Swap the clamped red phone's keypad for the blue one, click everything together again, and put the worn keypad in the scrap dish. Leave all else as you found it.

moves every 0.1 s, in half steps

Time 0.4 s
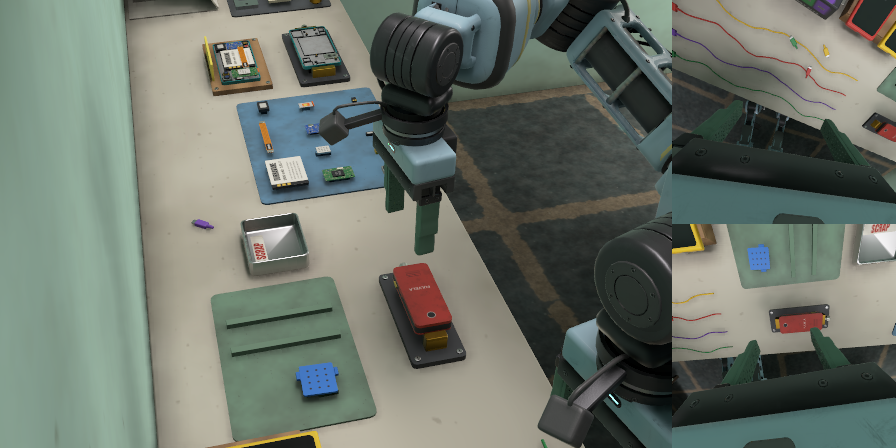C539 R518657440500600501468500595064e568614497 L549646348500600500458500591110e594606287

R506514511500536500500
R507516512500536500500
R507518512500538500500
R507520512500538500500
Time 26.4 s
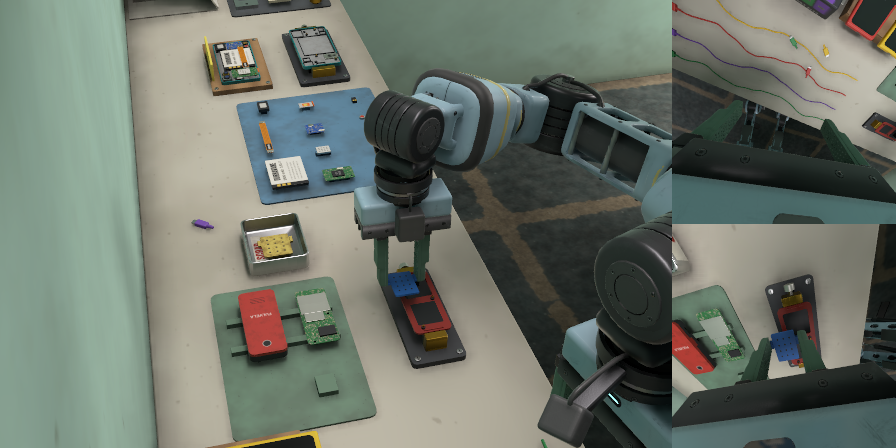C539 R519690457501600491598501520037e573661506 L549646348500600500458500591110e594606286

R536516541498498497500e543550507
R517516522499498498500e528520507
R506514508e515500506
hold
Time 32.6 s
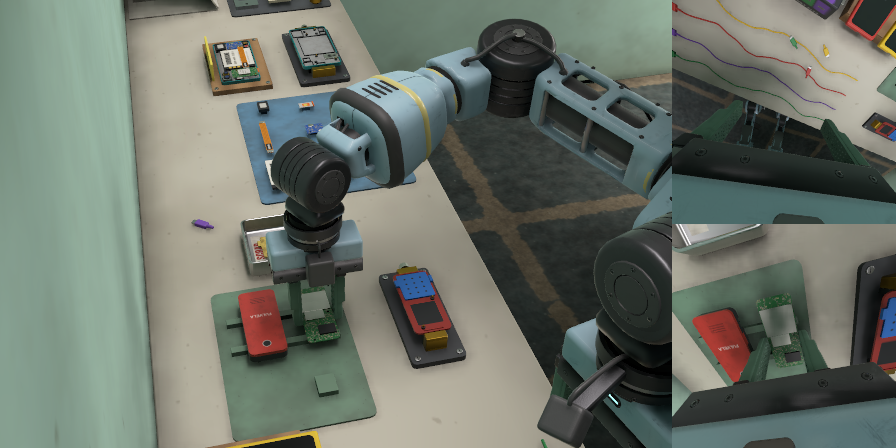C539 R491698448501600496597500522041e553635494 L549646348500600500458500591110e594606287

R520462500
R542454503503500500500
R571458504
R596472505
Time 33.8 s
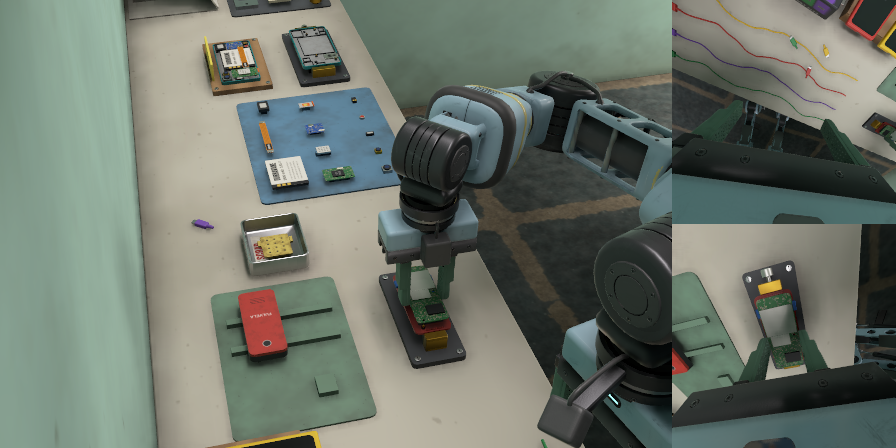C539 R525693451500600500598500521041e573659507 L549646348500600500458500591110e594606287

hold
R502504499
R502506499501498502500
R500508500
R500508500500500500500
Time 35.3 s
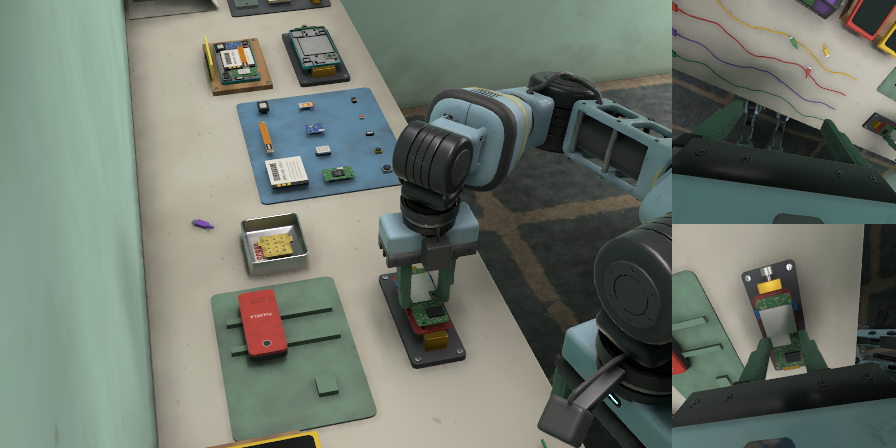C539 R525694450500600500598500522041e573659507 L549646348500600500458500591110e594606287

hold
hold
hold
R500502500498500501500
R500504500
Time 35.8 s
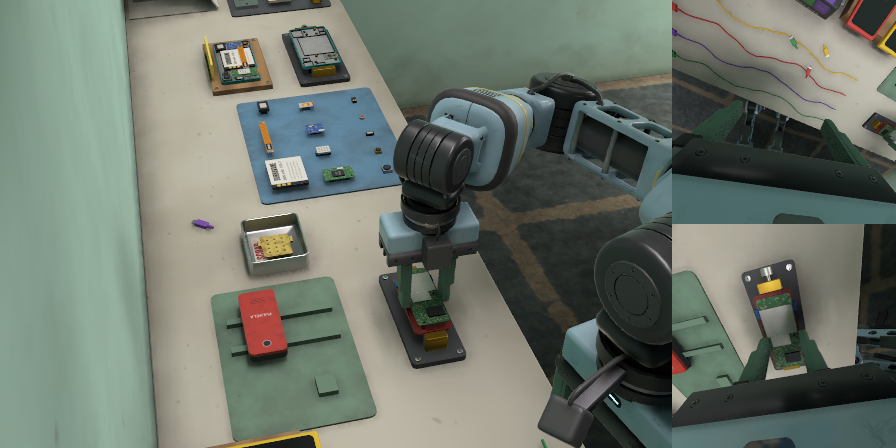C539 R525694451500600500598500522041e574660507 L549646348500600500458500591110e594606287

R500506500
R500506500
R500506500
R500508500
hold
R500508500500500500500
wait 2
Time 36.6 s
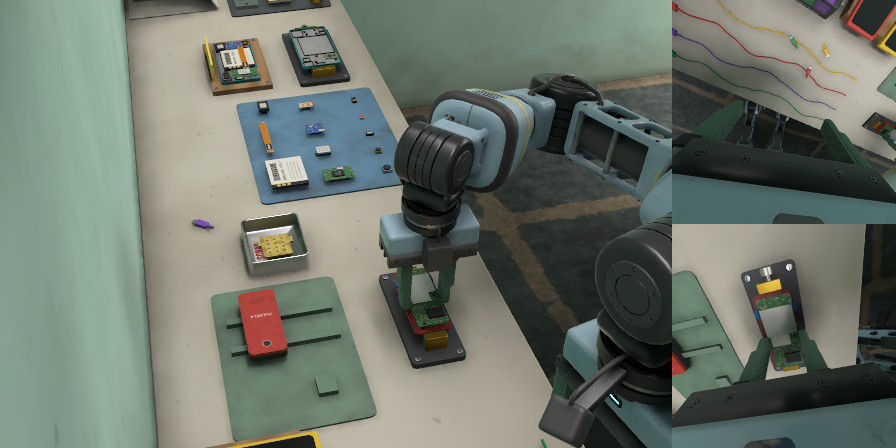C539 R525694451499600500598501522041e574660507 L549646348500600500458500591110e594606287

R500502500
R500498500
R500496500
R500494500
hold
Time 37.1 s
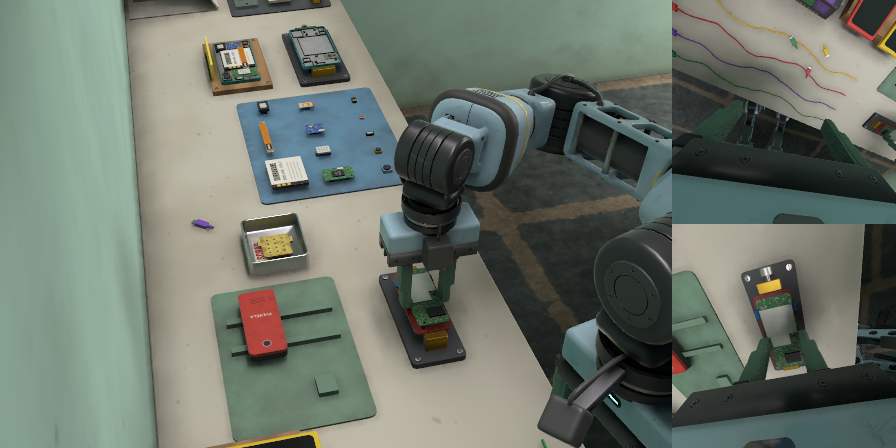C539 R525694451499600500598501522041e574660507 L549646348500600500458500591110e594606287

hold
hold
R498502501501500502500
hold
R500504500
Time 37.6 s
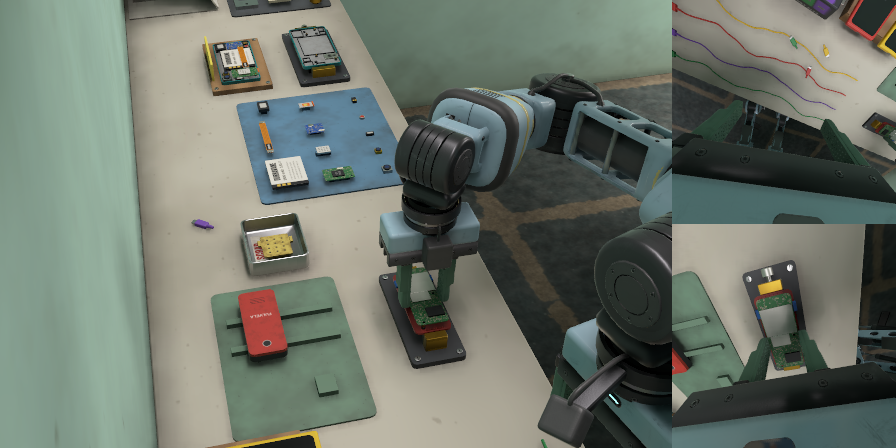C539 R525694451499600500598501522041e574660507 L549646348500600500458500591110e594606287

R500506500
R500506500
R500506500
hold
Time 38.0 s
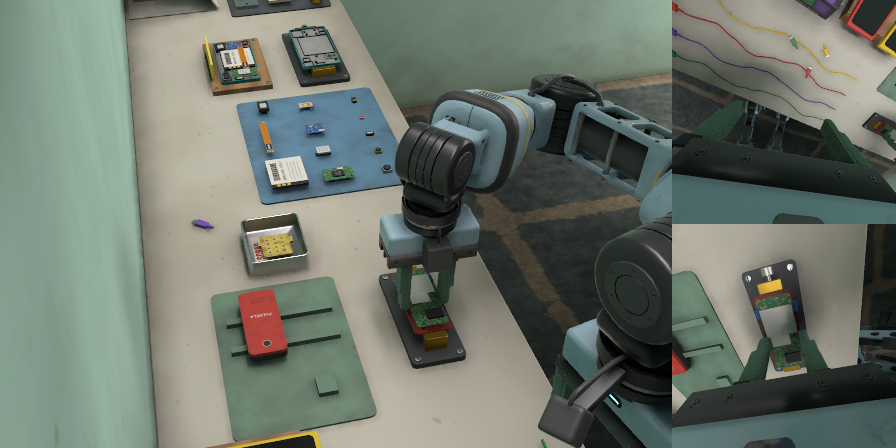C539 R525695451498600500598501522041e574660507 L549646348500600500458500591110e594606287

hold
R501502502
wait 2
R501502502500500500521
hold
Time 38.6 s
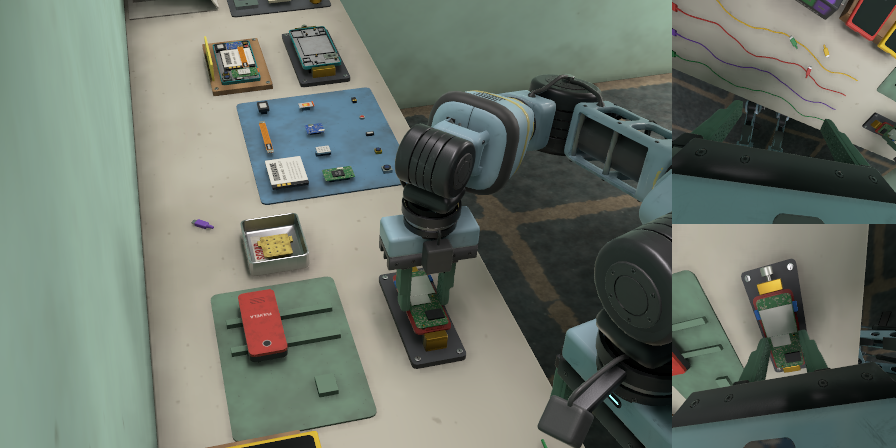C539 R525695451498600500598502522041e574661507 L549646348500600500458500591110e594606287

hold
hold
hold
hold
R500494500
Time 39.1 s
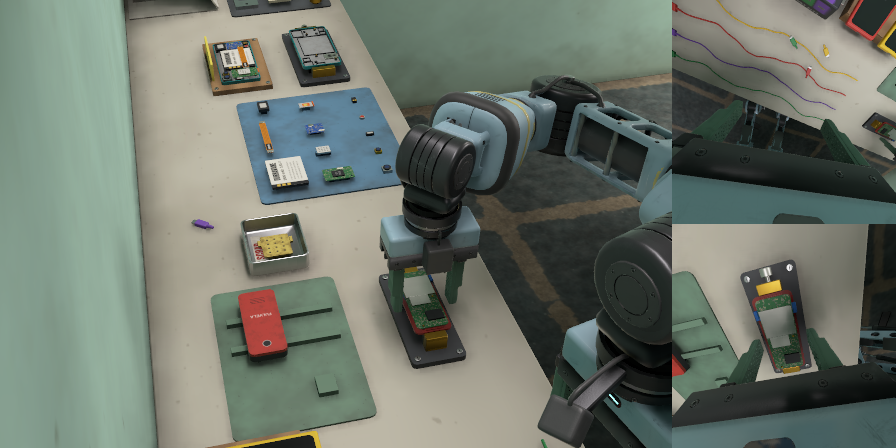C539 R525695451498600500598501522062e575661507 L549646348500600500458500591110e594606287

R500482500
R486476498
R461478495
R436484491
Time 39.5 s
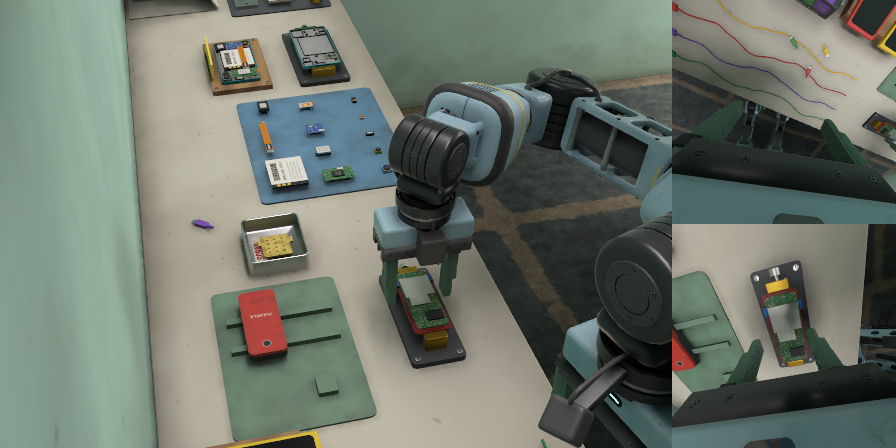C539 R521691450498600500598501522062e571656506 L549646348500600500458500591110e594606287

R419490489
R409494489
R406498489500500500500e444422460
R406500489e441432449
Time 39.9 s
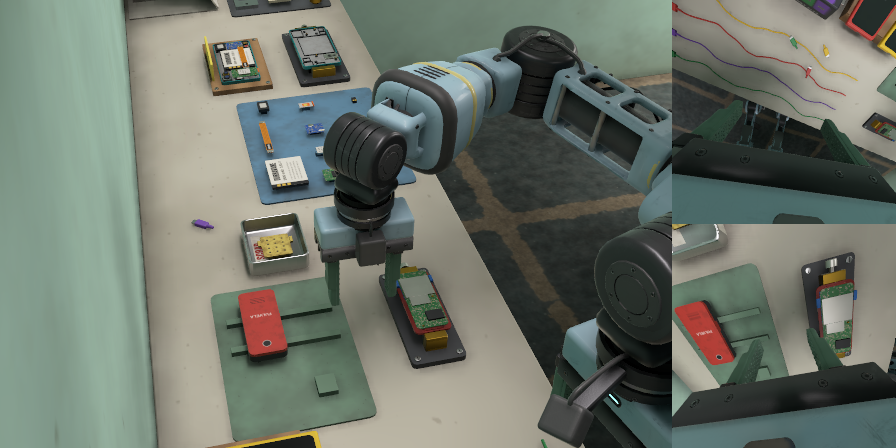C539 R503689448499600500598501522062e560639499 L549646348500600500458500591110e594606287

R406502486e442442444
R408502487e443450438
R408506487e442466434
R417512490501500502500
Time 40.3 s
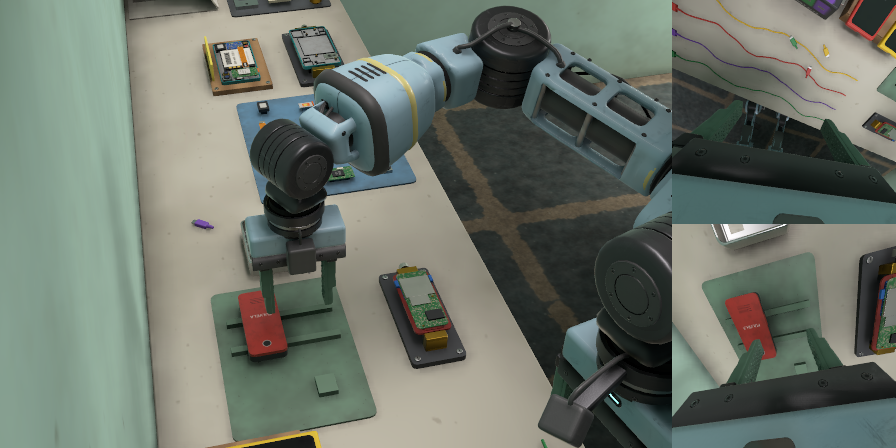C539 R483690444500600500598500522062e548628486 L549646348500600500458500591110e594606287

R437516493
R461516495
R483514498
R497508500
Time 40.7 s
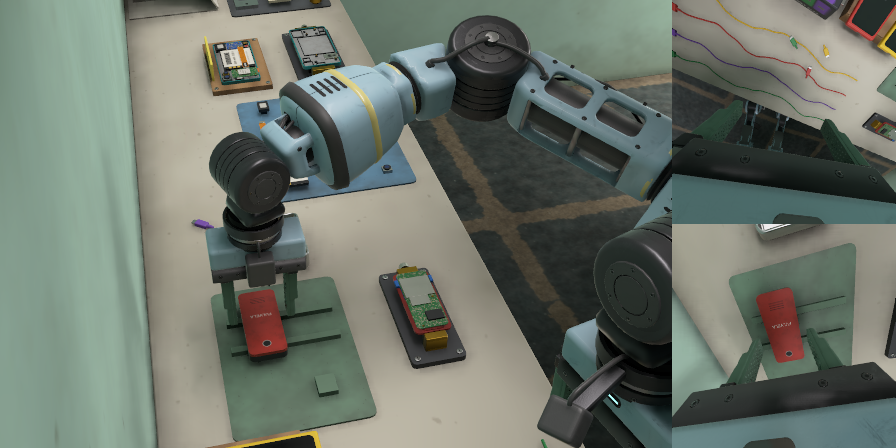C539 R473693443500600500598500522062e541627478 L549646348500600500458500591110e594606287

R501504502
hold
hold
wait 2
R500510500
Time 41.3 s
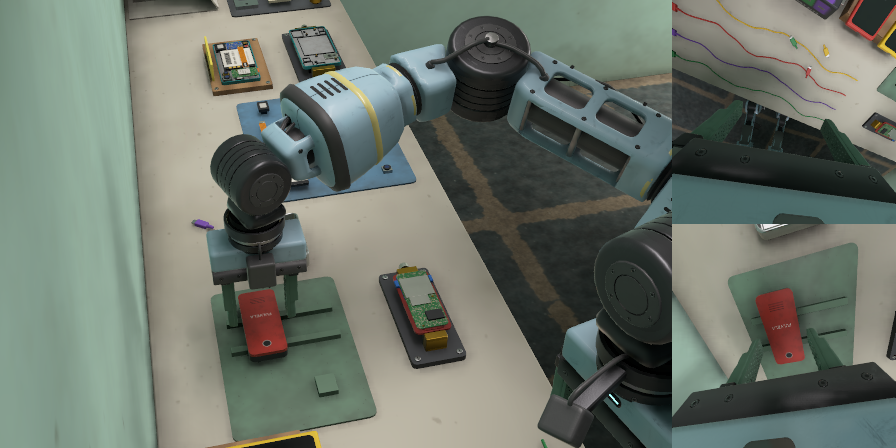C539 R473694443499600500598501522062e542627479 L549646348500600500458500591110e594606287

R501520502500498497500
R501524502
R498522501
R498514501
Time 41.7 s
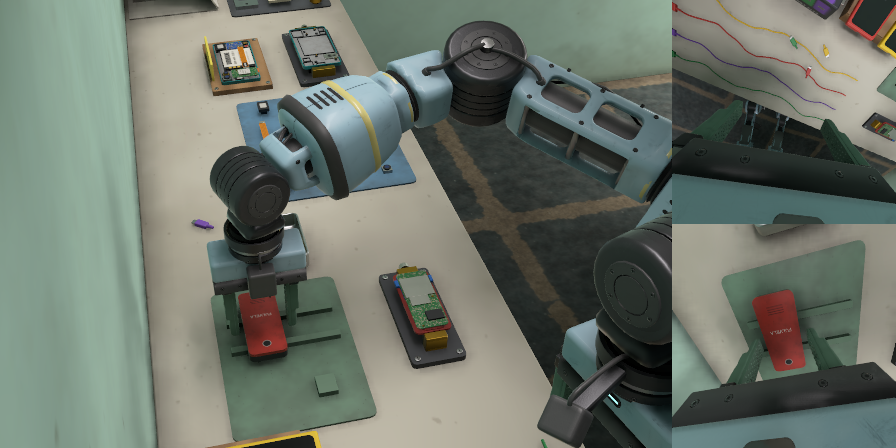C539 R473698443501600500597499523062e541629478 L549646348500600500458500591110e594606287

R500508500
R500504500
hold
hold
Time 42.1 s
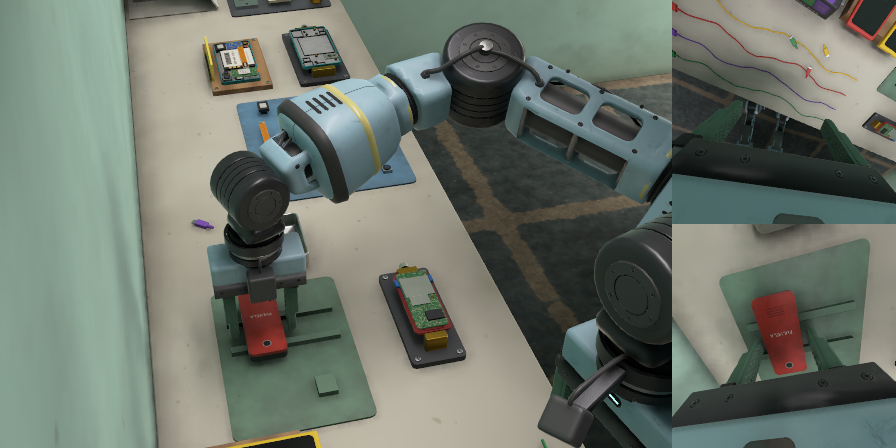C539 R473699443501600500597499523062e540629478 L549646348500600500458500591110e594606287

R500500500500500500474
hold
hold
hold
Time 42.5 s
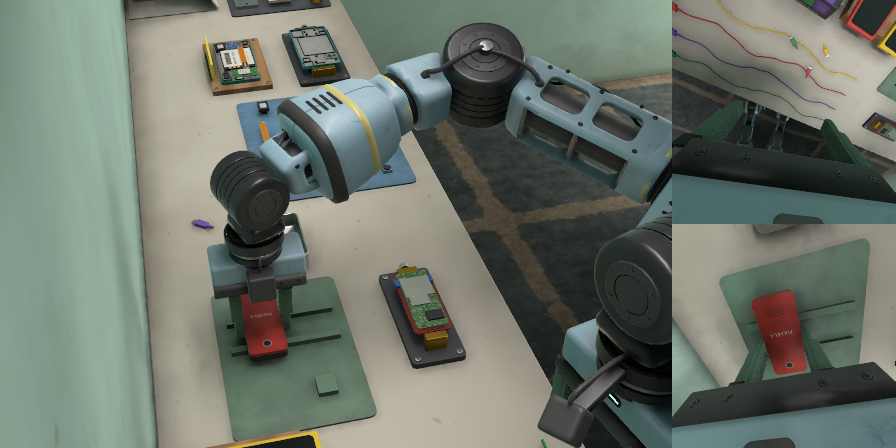C539 R473699443501600500597499523047e540629478 L549646348500600500458500591110e594606287

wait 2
R500490500
R503476500
R520464503
R541458504
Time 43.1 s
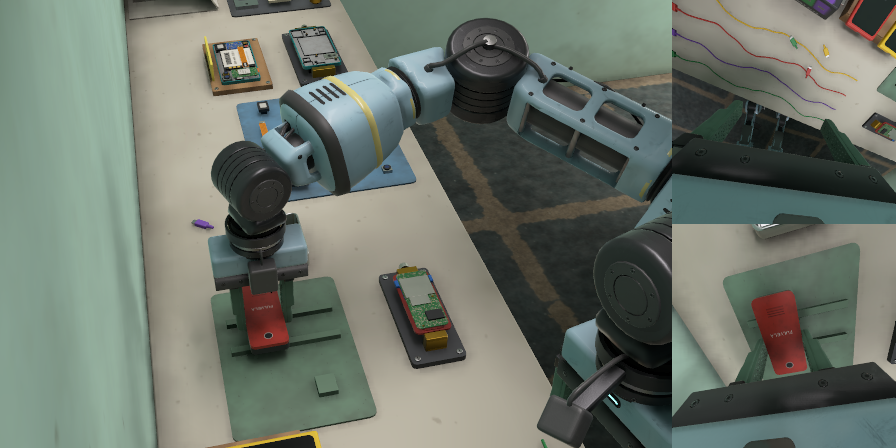C539 R475695444500600500597500523047e542628480 L549646348500600500458500591110e594606287

R566464508
R584472511
R592482513
R597488512499502498500
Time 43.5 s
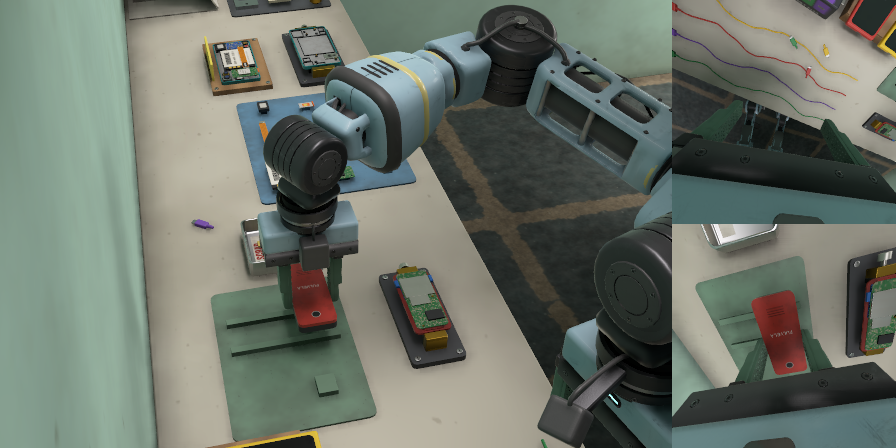C539 R491688446500600501597500523047e553631492 L549646348500600500458500591110e594606287

R598494513
R598498513
R598502513
R594506514
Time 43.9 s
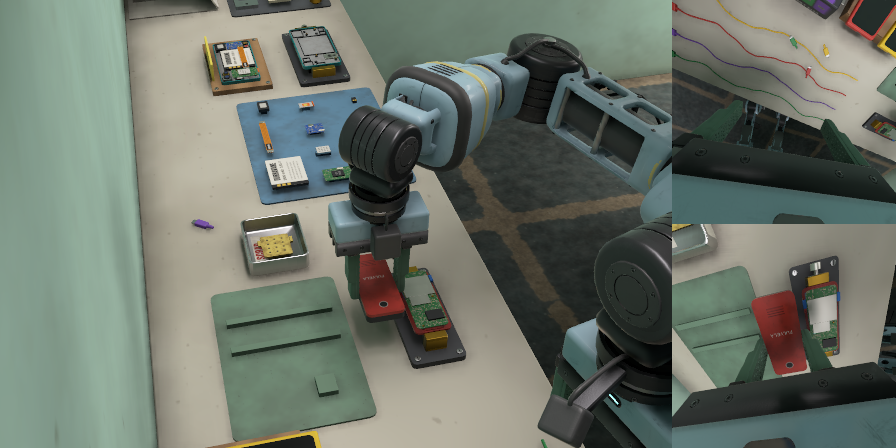C539 R512688449499600500598501522047e566647503 L549646348500600500458500591110e594606286

R577512512500500500500e546576521
R556516508
R531516504
R508512501
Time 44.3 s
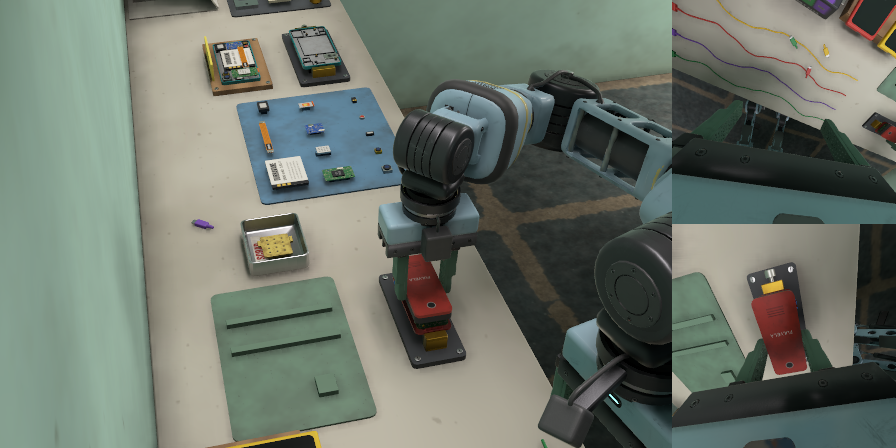C539 R524690451499600500598501522047e573659507 L549646348500600500458500591110e594606287

R500508500
hold
hold
hold
R500504500
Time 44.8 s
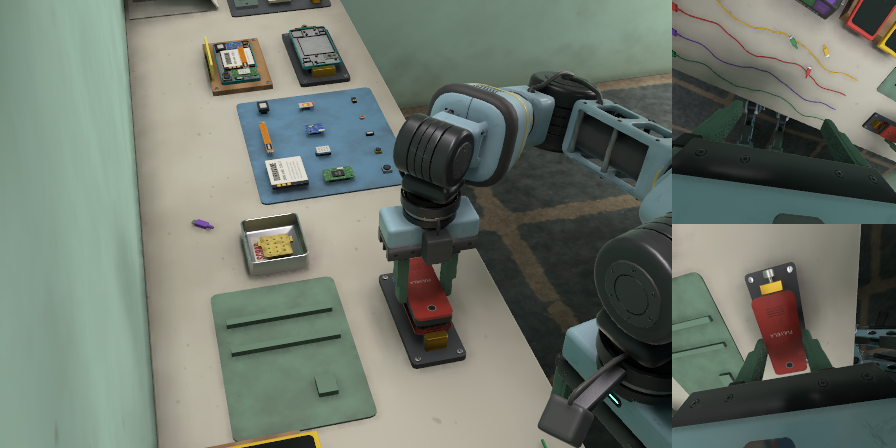C539 R524692451499600500598501522047e573659507 L549646348500600500458500591110e594606287

R500508500
R500510500
R500508500
R500508500
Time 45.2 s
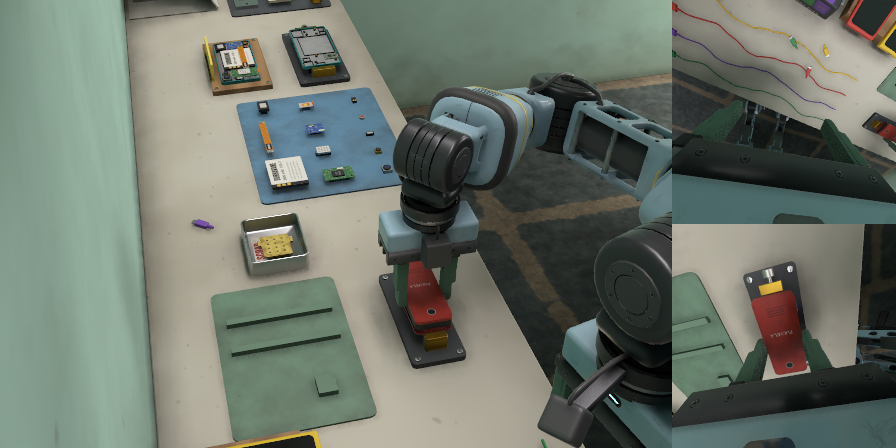C539 R524693451499600500598501522047e574660507 L549646348500600500458500591110e594606287

R500506500
R501506502
hold
R500506500
hold
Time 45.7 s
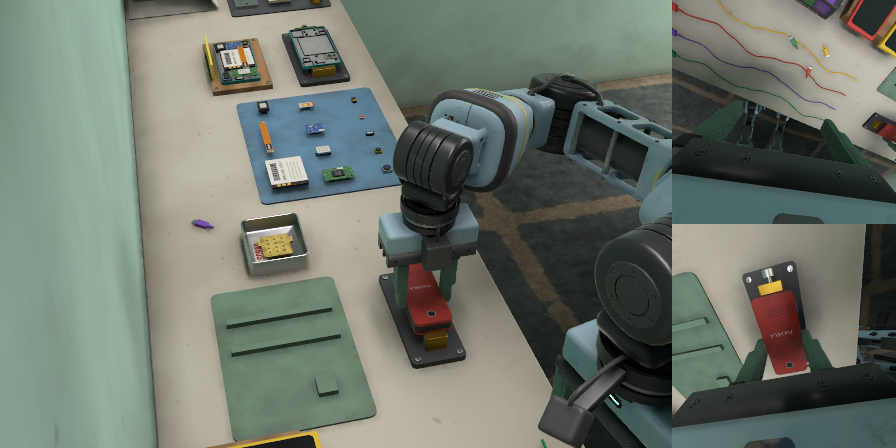C539 R524694451499600501598500522047e574660507 L549646348500600500458500591110e594606287

hold
R500512500
R500516500
R500522500
R501526502499500498500
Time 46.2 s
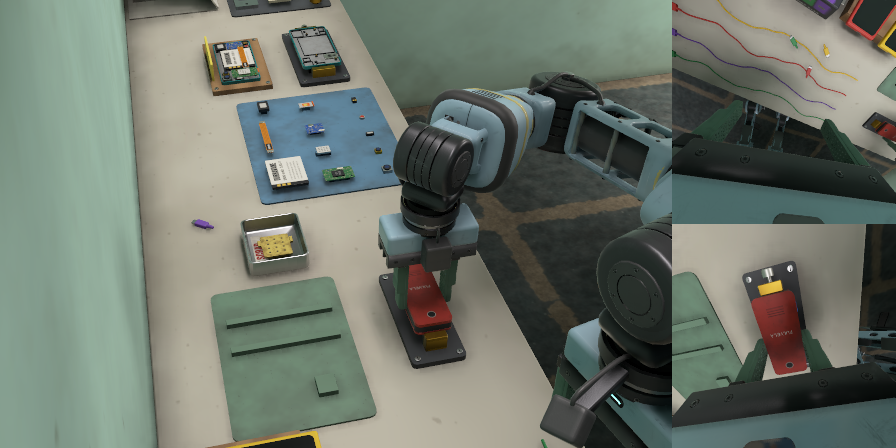C539 R524694451499600501598501522047e574660507 L550646348500600500458500591110e594606287

R501530502
R501532502
R501534502
hold
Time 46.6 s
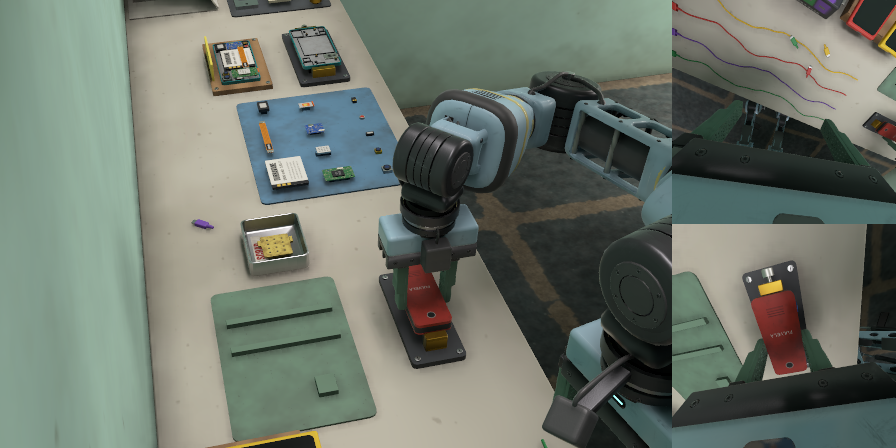C539 R524694451499600501598501522047e574660507 L550646348500600500458500591110e594606287

R501536502
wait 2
R501526502
R501516502
R501506502
R501498502
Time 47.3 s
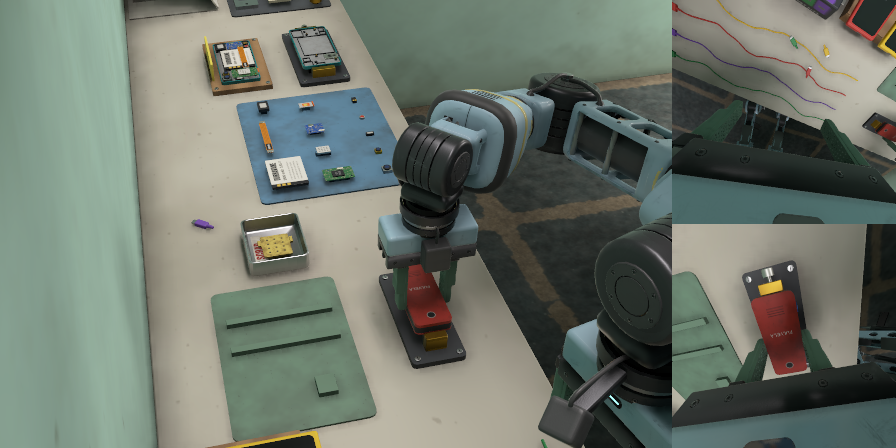C539 R524694451500600501598500522047e574660507 L549646348500600500458500591110e594606286

R501496502
hold
hold
R500496500500500500523
hold
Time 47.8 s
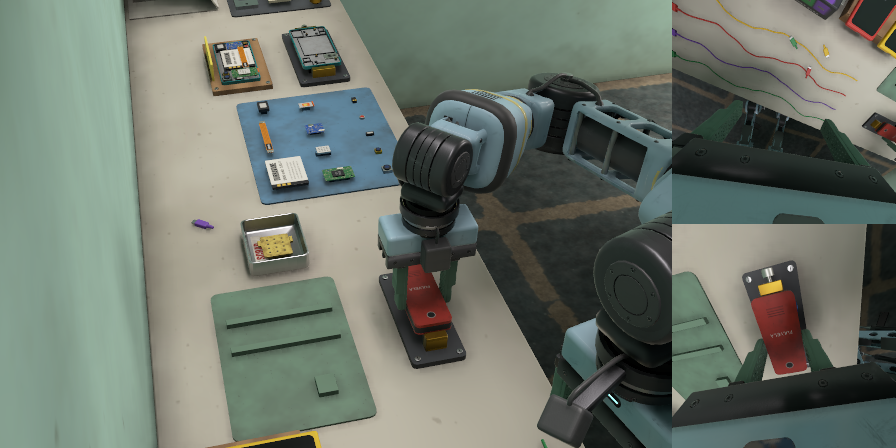C539 R524694451499600501598500522055e574660507 L549646348500600500458500591110e594606287

hold
hold
R500500500
hold
R500494500
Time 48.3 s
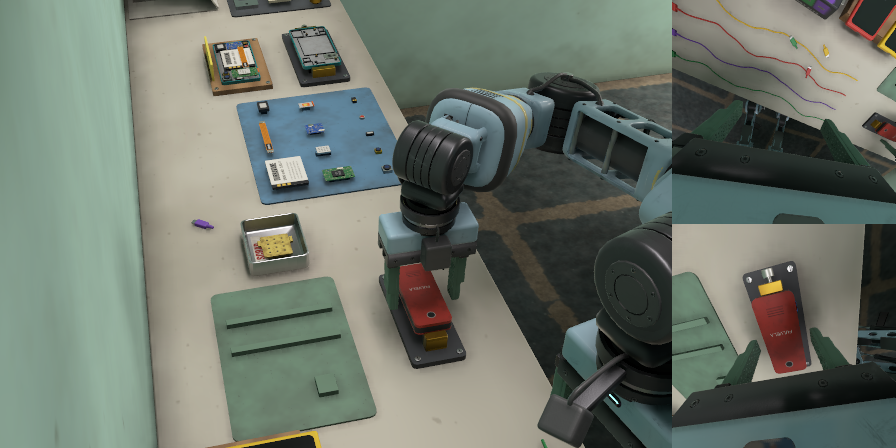C539 R524694451500600501598500522070e574660507 L549646348500600500458500591110e594606287

R500486500
R500470500
R500450500
R500434500
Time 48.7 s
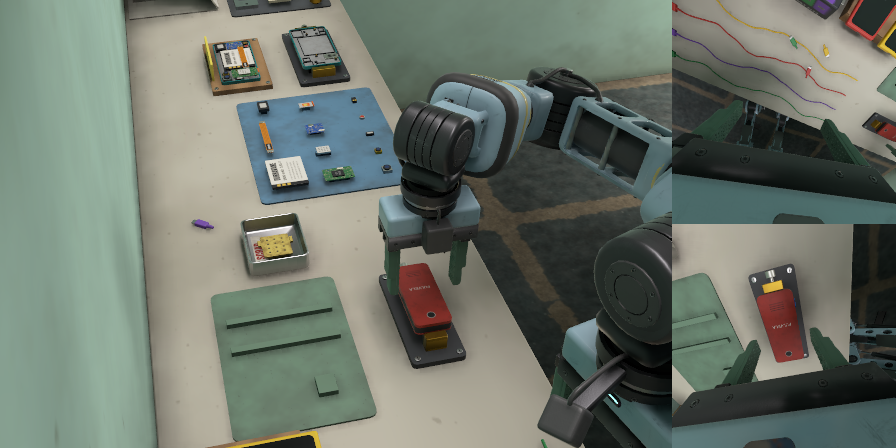C539 R524687451499600501598500522070e572658506 L549646348500600500458500591110e594606287

R500422500
R500424500499500498500
R499436498
R500454500
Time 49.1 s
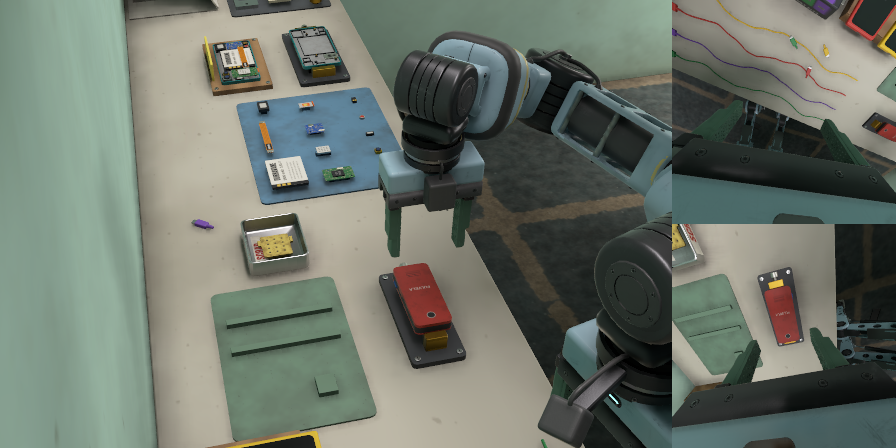C539 R525671451500600500597500522070e568650505 L549646348500600500458500591110e594606287

R500474500
R498488501
hold
hold
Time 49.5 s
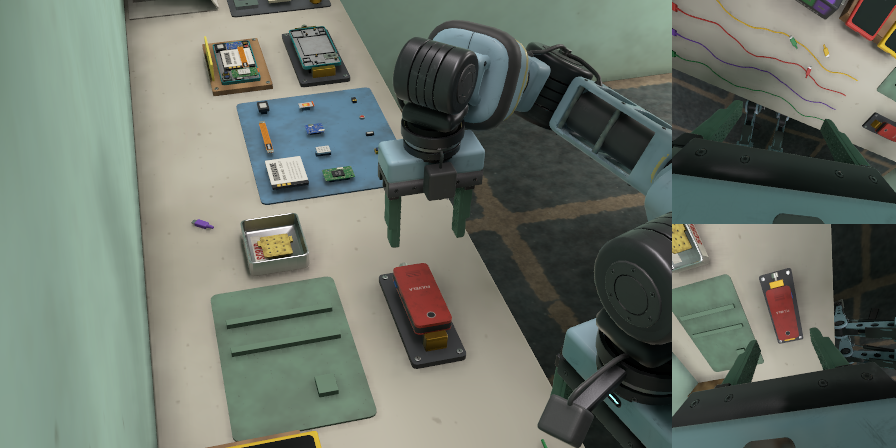C539 R524668451500600500598500522070e568648505 L549646348500600500458500591110e594606287

hold
hold
hold
hold
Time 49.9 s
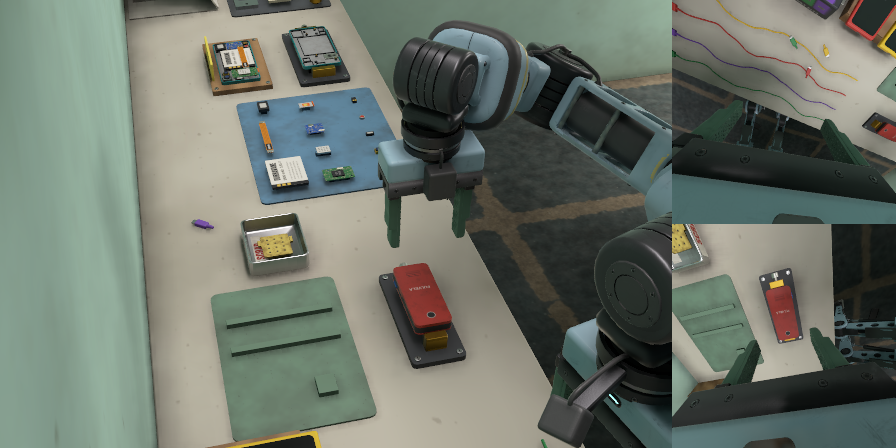C539 R524668451500600500598500522070e568648505 L549646348500600500458500591110e594606287

hold
hold
hold
hold
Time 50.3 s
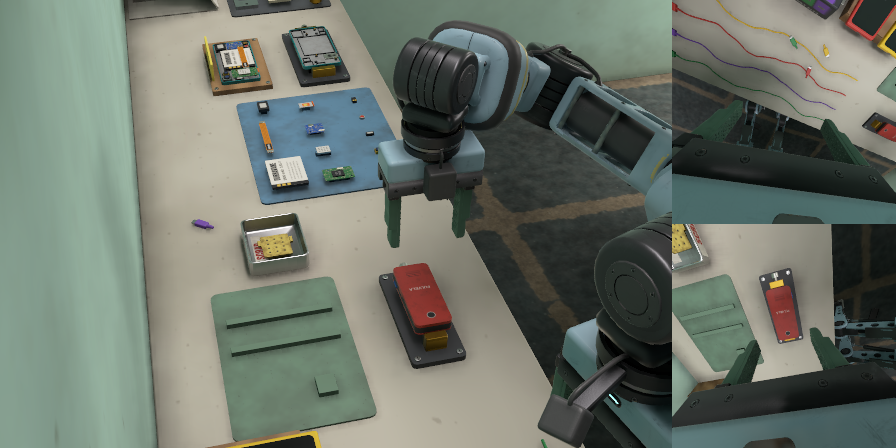C539 R524668451500600500598500522070e568648505 L549646348500600500458500591110e594606287

done
